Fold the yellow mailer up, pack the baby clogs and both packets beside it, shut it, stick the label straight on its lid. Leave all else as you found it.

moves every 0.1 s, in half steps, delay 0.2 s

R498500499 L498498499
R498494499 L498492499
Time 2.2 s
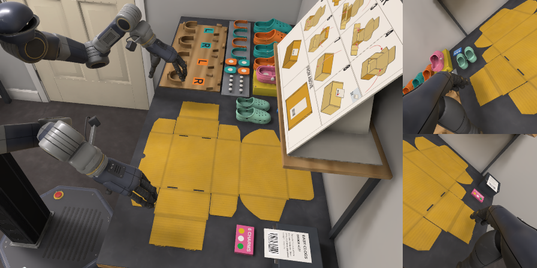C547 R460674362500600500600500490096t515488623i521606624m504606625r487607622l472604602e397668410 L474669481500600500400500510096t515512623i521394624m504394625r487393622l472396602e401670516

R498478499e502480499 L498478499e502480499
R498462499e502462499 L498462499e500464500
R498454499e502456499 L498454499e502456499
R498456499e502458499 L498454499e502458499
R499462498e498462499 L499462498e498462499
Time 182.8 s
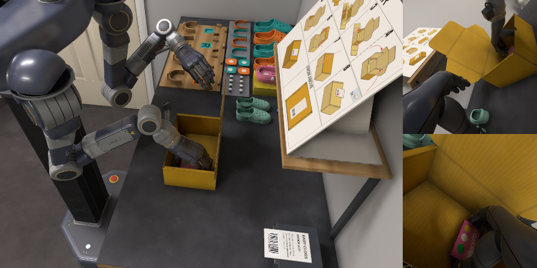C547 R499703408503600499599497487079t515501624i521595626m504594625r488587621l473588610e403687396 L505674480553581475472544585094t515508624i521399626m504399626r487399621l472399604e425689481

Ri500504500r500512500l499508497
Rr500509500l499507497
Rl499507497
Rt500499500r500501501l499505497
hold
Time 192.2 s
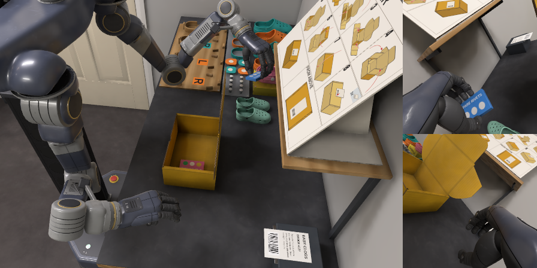C547 R481677348544589512580455540041t515519624i521575625m504575626r488575622l473577609e418690383 L550655471519593468438537569040t516482624i521427625m504427625r487429621l473430609e477675499

L395462483510526497500e494492545
L395478479512530500500e493490553
L398492471516532502500e493488553
L408514457519534504500e488490546
L420532444519534504500e487494538
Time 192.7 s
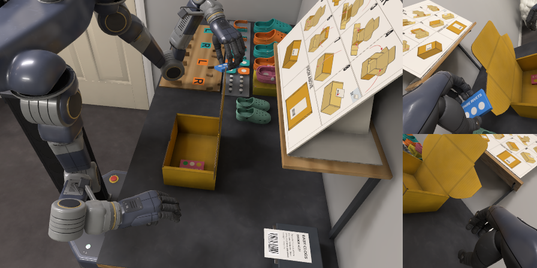C547 R481677348544589512580455540041t515519624i521575625m504575626r488575622l473577609e418690383 L523644466516594472456533584040t515482624i520427625m504427625r487430621l473430609e476674507

L439550431517534504500e488496530
L456562423515532506500e493494523
L469568417513528506500e501496506
L479570412511524505500e506504481
L485570409508520503500e510510465
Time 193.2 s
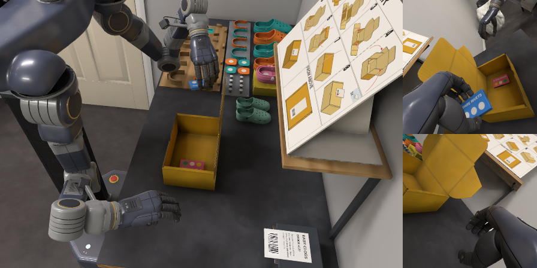C547 R481677348544589512580455540041t515519624i521575625m504575626r488575622l473577609e418690383 L503655451507599485484516597040t515482624i520427625m504427625r487430621l473430609e473672517

L488568409508518501500
R498498500 L492568406506518501500
L494568406504516501500
L495568412504514501500e510508450
L496568422504510501500
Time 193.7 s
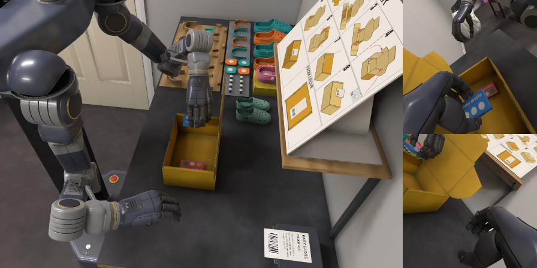C547 R481677348544589511580455540041t515519624i521575625m504575626r488575622l473577609e418690383 L499673427502600493504507600040t515482624i520427625m504427625r487430621l473430609e476673508

L496568438502508502500
L496568454
L497564472500502498500
L496554484t501491499i500505499m500503500
L499536494t500497500i500502500m500501500
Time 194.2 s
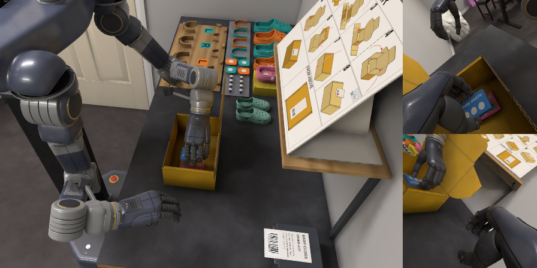C547 R481677348544589512580455540041t515519624i521575625m504575626r488575622l473577609e418690383 L498691408499600496513504599040t515482624i520427625m504427625r487430621l473430609e477675498

L500522498t500501500i500499500m500499500r500499500l500499500
L500510500t500502500i500498500m500498500r500497500l500497500
Lt500503500i500496500m500497500r500495500l500496500
Lt500504500i500495500m500495500r500495500l500495500
Lt500507500i500492500m500492500r500488500l500486500
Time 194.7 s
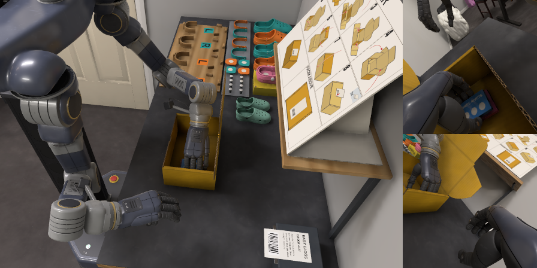C547 R481677348544589512580455540041t515519624i521575625m504575626r488575622l473577609e418690383 L498700406500600496513504599044t515484624i520425625m504425625r487429621l473429609e474678498

Lt500505500
Lr500493500
hold
Li501500500
hold
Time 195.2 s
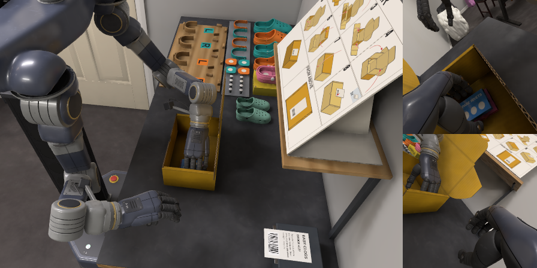C547 R481677348544589512580455540041t515519624i521575625m504575626r488575622l473577609e418690383 L498701406500600496513504599059t515491625i520417625m504417625r487416621l473414609e473678498

hold
L498488502i500499500m500498500r500499500l500499500
L499474504t500504500i500495500m500495500r500496500l500495499
L500454516496500499500t500512500i500487500m500487500r500488500l500490497
L504434534493500495500t500514500i500487500m501486500r500486500l500489496
L509420557487502492500i500490500
L510414579485502490500l499496498
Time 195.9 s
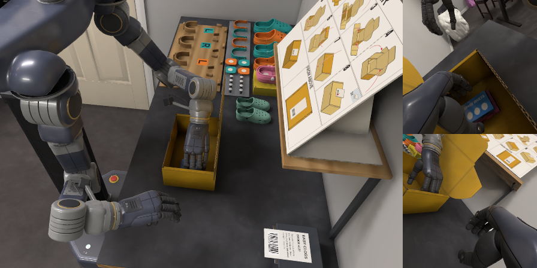C547 R481677348544589512580455540041t515519624i521575625m504575626r488575622l473577609e418690383 L498695407500600495513505599070t515495625i521411626m503411626r487411621l473408608e475677498

L512412591482502488500m500499500e480498549
L512414597480500486500e476498549
L511418601480500486500
L511422603480498486500
L515426607482494484500
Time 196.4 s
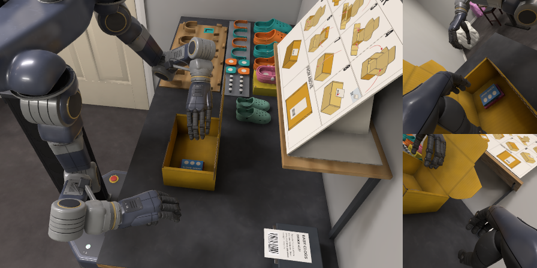C547 R481677348544589512580455540041t515519624i521575625m504575626r488575622l473577609e418690383 L502672427511597480515518597090t515506624i521400626m504401626r487401621l472400605e470677509

L520430608484490484500
L530438607486486486500
L541446604492484487500
L562462595501482490500e512468545
L581480581509482493500e524460543
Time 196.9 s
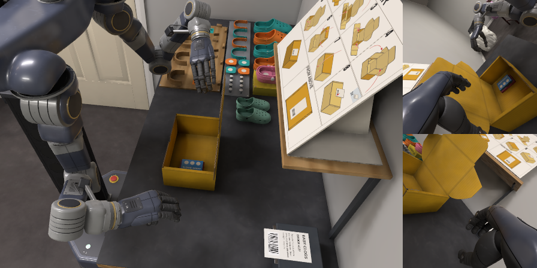C547 R481677348544589512580455540041t515519624i521575625m504575626r488575622l473577609e418690383 L508653455527590466512532594090t515506624i521400626m504401626r487401621l472400605e463677519

L592506561516486496500e532464530
L598532540520490499500e534470516
L595560518520494501500e528480500
L585582499520500501500e523490489
L571600487520502501500e518500482
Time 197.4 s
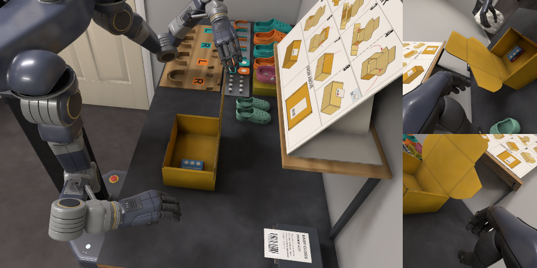C547 R481677348544589511580455540041t515519624i521575625m504575626r488575622l473577609e418690383 L530651475536591478501523597090t515506624i521401626m504401626r487401621l472400605e470668528

L560608478519504504500e515506478
L549610474515506504500e513508474
L541604473512506502500e511508474
L527580476508506501500
L514552484506504499500
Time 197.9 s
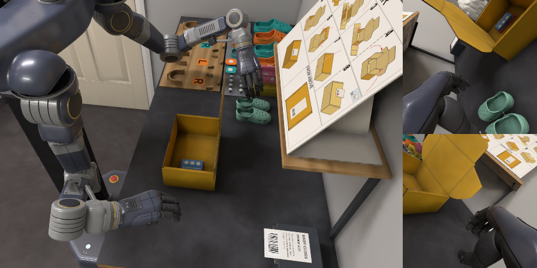C547 R481677348544589511580455540041t515519624i521575625m504575626r488575622l473577609e418690383 L550677473531595493503507600090t515506624i521401626m504401626r487401621l472400605e475667523

L505526491
hold
L498500498500500500500
L498498500
L498500500
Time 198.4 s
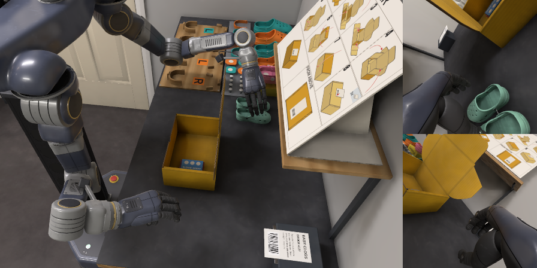C547 R481677348544589511580455540041t515519624i521575625m504575626r488575622l473577609e418690383 L554690470531595496505502600090t515506624i521401626m504401626r487401621l472400605e476668520

L498506500
L498514500
L498524500
L496532501500498500500t500496500i500503500m500504500r500505500l500499500
L498532500t500495500i500504500r500506500
L500532500m500504500r500506500
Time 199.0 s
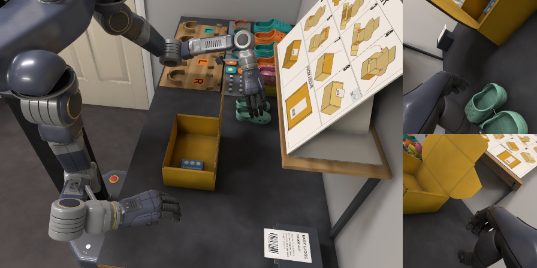C547 R481677348544589512580455540041t515519624i521575625m504575626r488575622l473577609e418690383 L554693470531595496505502600090t515506624i521401626m504401626r487401621l472400605e475669519

L498516500t501496500i500503500m500505500r500506500l501502501
L498506500t500496500i500504500m500505500r500506500
Lt500496500m500505500r500506500l500503501
Lt500496500i500503500m500505500r500506500l500504502
Lt500496500i500503500m500505500r500505500l500502501
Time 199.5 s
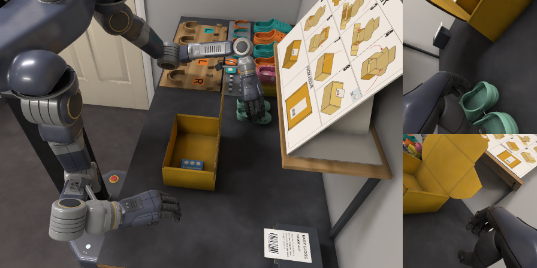C547 R481677348544589512580455540041t515519624i521575625m504575626r488575622l473577609e418690383 L554699470531595497505502600076t515499625i521407626m504408625r487410621l472401605e473671518

Lt500496500i500503500m500505500r500505500l500503501
Lt500496500i500503500m500505500r500505500l500503501
Lt500496500i500503500m500505500r500505500l500502501
Lt500501500i500504500m499500500r500505500l500507502
Lr500505500l500510502
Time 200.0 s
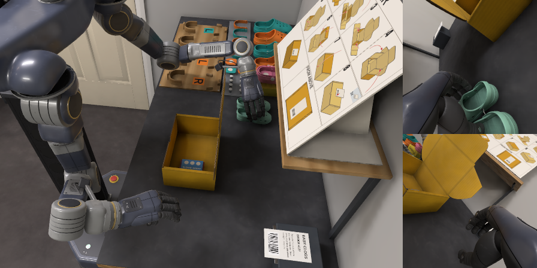C547 R481677348544589511580455540041t515519624i521575625m504575626r488575622l473577609e418690383 L554699470531595497505502600065t515494625i521411626m504415626r487419621l472406607e473671518

Li500504500r500500501
Li500504500r500499500l500505500
Li500504500l500504500
Li500504500l500504500
Li500499500l500502500
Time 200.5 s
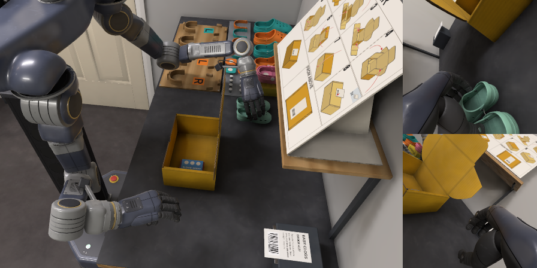C547 R481677348544589511580455540041t515519624i521575625m504575626r488575622l473577609e418690383 L554699470531595497505502600064t515495624i521417626m503415626r487422622l473417609e473671518

Lt500493500i500502499m501502499r500501500
Lt501487500i500504499m501503499
Lt501485499i500508499m500504499r500502500
hold
Lt500486499i499510499m500506499l500502500
Lr501503500
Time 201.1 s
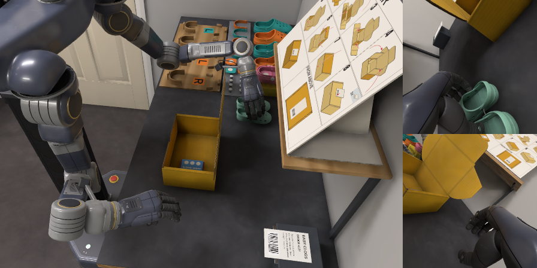C547 R481677348544589511580455540041t515519624i521575625m504575626r488575622l473577609e418690383 L554699470531595497505502600060t515492625i521418625m504416625r487422622l473420609e473671518

L498492500
L494482503m500505500
L487466508496502497500
L474452517491504493500
L455440528489504489500
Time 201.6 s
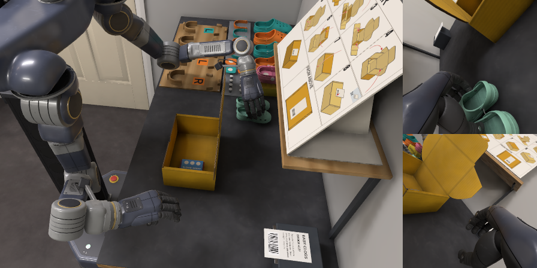C547 R481677348544589511580455540041t515519624i521575625m504575626r488575622l473577609e418690383 L554698470531595497505502600059t516492624i521419625m504417625r488422622l473422609e473671518

L440432536484504486500
L428428535482506486500e445520515
L421426530484504488500
L416428521487502492500
L411430511487498496500t499485499i500509500
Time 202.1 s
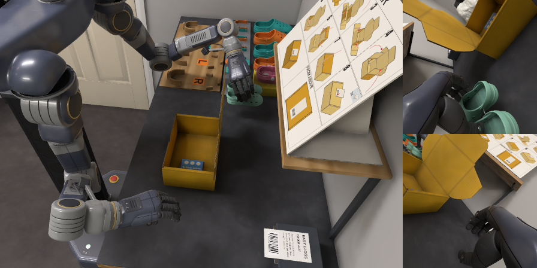C547 R481677348544589512580455540041t515519624i521575625m504575626r488575622l473577609e418690383 L541681477540590484509513599059t516492624i521419625m504417625r488422622l473422609e462676522

L409434501492496499500
L408438489497496504500
L408446473499494510500e487500508
L412456457503492512500e491490525
L422470437508492515500e507484525
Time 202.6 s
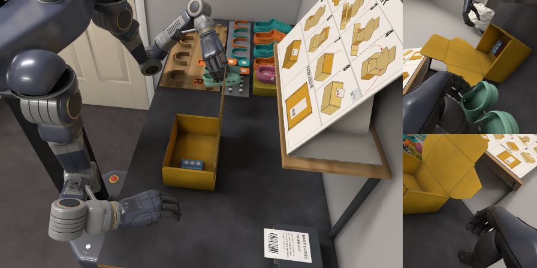C547 R481677348544589512580455540041t515519624i521575625m504575626r488575622l473577609e418690383 L518663479545587477508522597059t515492624i521419626m504417625r488422622l473422609e452680521

L434486422510494517500e530482514
L450504408512498515500e548486498
L465520400511500511500e559488485
L481532398511504507500
L491538396511506505500
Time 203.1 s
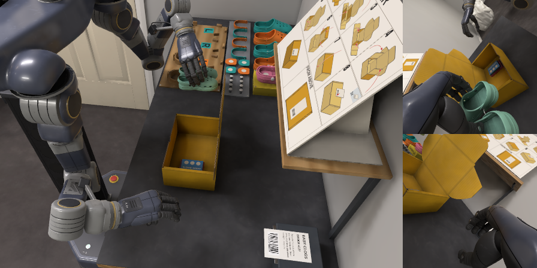C547 R481677348544589511580455540041t515519624i521575625m504575626r488575622l473577609e418690383 L498657461534593487500514599059t515492624i521419626m504417625r488422622l473422609e457676524

L499544397508506503500
L506548401506508499500
L509552410504508500500
L509556424504508500500e507512457
L507564447504506498500
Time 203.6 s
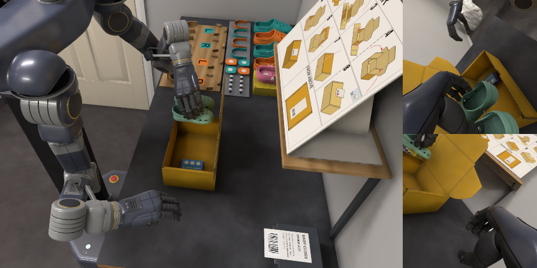C547 R481677348544589511580456540041t515519624i521575625m504575626r488575622l473577609e418690383 L496668434530595494504505600059t515492624i521419626m504417625r488422622l473422609e472674514

L504570471502504498500
L503572492
L500572502
L499566506
L499554504t499489499i500507499m500504499r500502499
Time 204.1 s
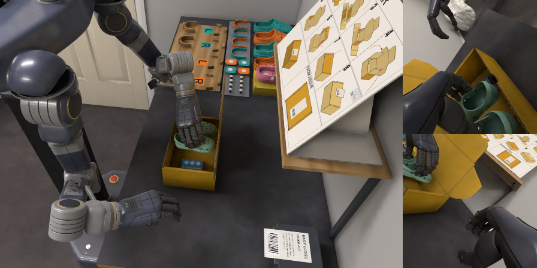C547 R481677348544589512580455540041t515519624i521575625m504575626r488575622l473577609e418690383 L498686421530595496509501600059t515492624i521419626m504417625r488422622l473422609e466680508

L500536502t500496500i500502500m500501500r500501500
L500520502t500501500i500499500m500499500r500499500l500499500
L498510502t500502500i500497500m500497500r500497500l500497500
Lt500503500i500496500m500496500r500496500l500496500
Lt500504500i500496500m500495500r500495500l500495500
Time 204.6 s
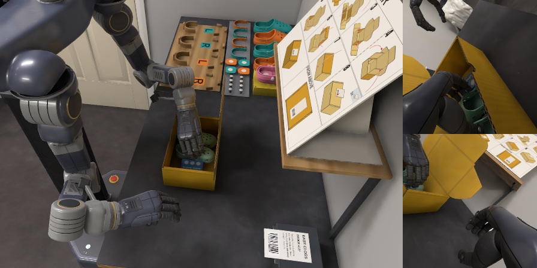C547 R481677348544589512580455540041t515519624i521575625m504575626r488575622l473577609e418690383 L498698422530595495509502600061t515494624i521418626m504417625r488422622l473422609e452685507

Lt500504500i500492500m500494500r500487500l500488499
Lt500502500r500489500
Li500496500r500493500
Lr500499500
Lt500499500l500498499
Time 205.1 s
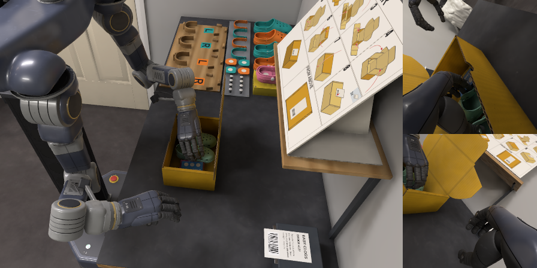C547 R481677348544589512580455540041t515519624i521575625m504575626r488575622l473577609e418690383 L498699422530595496509502600074t515498624i521410626m504409625r487409622l472408608e452685507

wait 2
R507500491503506494500 L498490500t500501500i500499500m500499500r500499500l499496499
R518500480505512489500 L498478500
R524500469508516483500 L498464502
R526500463510520481500 L498456502
R517502472506516485500 L498460500
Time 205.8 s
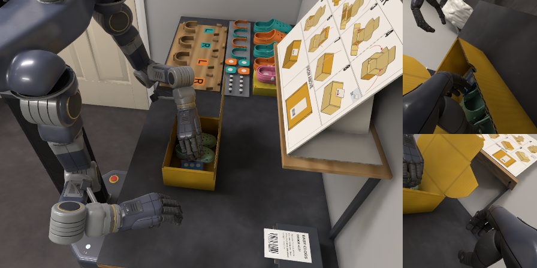C547 R484677346548587511580452535041t515519624i521575625m504575626r488575622l473577609e418690384 L498697422531595496509502600075t515498624i521408626m504408625r487407622l473407608e454685507

R506500485503508492500 L498472500
L498486500
hold
hold
R500500500500500498500
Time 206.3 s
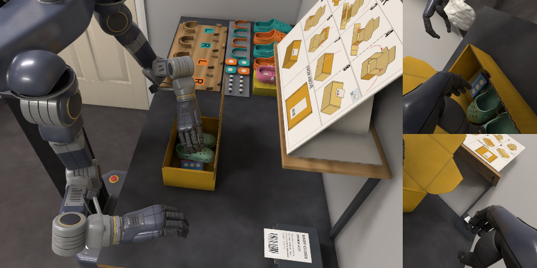C547 R488677339558581510577441524041t515519624i521575625m504575626r488575622l473577609e419690386 L498688422530595496509502600076t515499624i521408626m504408625r487407622l472406607e462682508

hold
R498498502
hold
hold
hold
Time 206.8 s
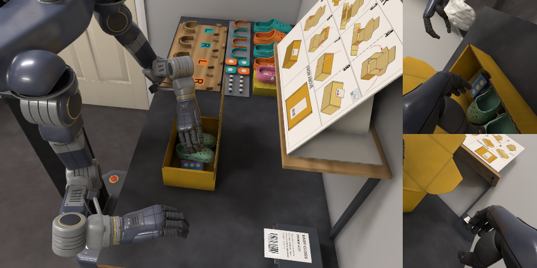C547 R488677339559580510577441524041t515519624i521575625m504575626r488575622l473577609e419690386 L498688422530595496509502600076t515499624i521408626m504408625r487407622l472406607e462682508

R498498502
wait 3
R498496502 L498494502
R498482502e500482500 L498482502e503480506
R498464500e500464500 L498466500e502462504
R498452500e500456498 L498452500e504454501
R498448502e499458494 L498446500e510454501
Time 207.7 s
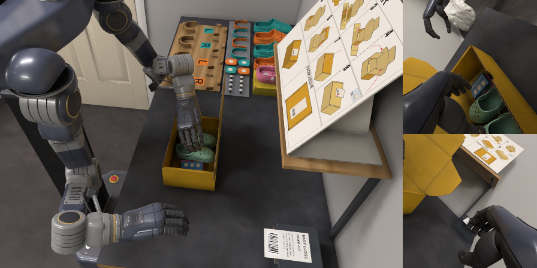C547 R488674340559580510577441524041t515519624i521575625m504575626r488575622l473577609e419689386 L498686422530595496509502600076t515499624i521408626m504408625r487407622l472406607e462680508

R498450500e499460494 L498450500e506456501
R498456500e500460498 L500458502e500458500
R498464500e501458504 L500466502e494462501
R498476502e501464510 L498476502e486470502
hold
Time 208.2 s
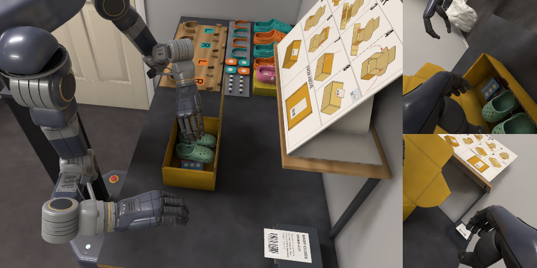C547 R488661340559580510577441524041t515519624i521575625m504575626r488575622l473577609e419677385 L498673422530595495509502600076t515499624i521408626m504408625r487407622l472406607e464668508

hold
R498500500
hold
hold
B497499500
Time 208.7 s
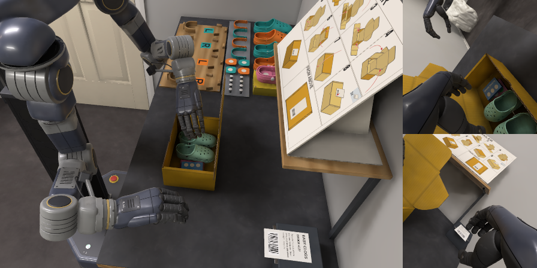C547 R488660340559580510577441524041t515519624i521575625m504575626r488575622l473577609e419672387 L498671422530595496509502600076t515499624i521408626m504408625r487407622l472406607e462664508

B487496498
B472493496
B458489494
B449487493
B446486493
